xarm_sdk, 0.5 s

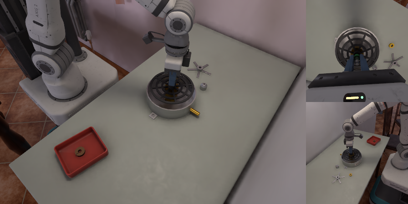R 450 207 107, 0 0 -100, -48 88 0, 18. Camera 719 -205 604, -40 47 -79, 75 66 1
arm.set_servo_cartesian([449.6, 207.4, 107.3, -179.9, 0.1, -151.1])
arm.set_gripper_position(137)

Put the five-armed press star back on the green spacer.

arm.set_servo_cartesian([449.5, 207.7, 107.8, -179.8, 0.2, -151.1])
arm.set_gripper_position(253)
